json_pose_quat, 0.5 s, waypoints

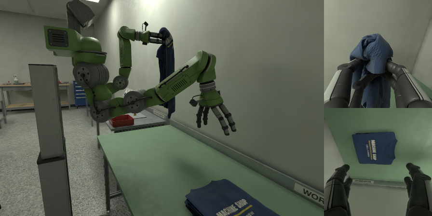R 483 -574 1221, 23 -13 -97, 1 99 -13, 126, tips 18 -74 147, 18 74 147, -18 74 147, -18 -74 147. L 552 -7 1630, 91 -41 -9, -41 -91 0, 4, tips 19 0 146, 18 -20 145, -18 -1 146, -18 7 146. Base. Camera -14 -1036 1435, 47 85 -22, 88 -48 3
{"right": {"position": [0.483, -0.574, 1.221], "rotation": [0.114, -0.004, 0.991, -0.065], "gripper": 0.126, "thumb": [0.018, -0.074, 0.147], "index": [0.018, 0.074, 0.147], "middle": [-0.018, 0.074, 0.147], "ring": [-0.018, -0.074, 0.147]}, "left": {"position": [0.552, -0.007, 1.630], "rotation": [0.143, 0.721, -0.156, 0.659], "gripper": 0.004, "thumb": [0.019, 0.000, 0.146], "index": [0.018, -0.020, 0.145], "middle": [-0.018, -0.001, 0.146], "ring": [-0.018, 0.007, 0.146]}, "base": [0.000, 0.000, 0.000]}

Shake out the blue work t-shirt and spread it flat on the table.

{"right": {"position": [0.484, -0.574, 1.221]}, "left": {"position": [0.553, -0.008, 1.630], "rotation": [0.143, 0.721, -0.157, 0.660], "gripper": 0.000, "thumb": [0.018, -0.034, 0.120], "index": [0.018, 0.026, 0.115], "middle": [-0.018, 0.043, 0.105], "ring": [-0.018, -0.038, 0.108]}}
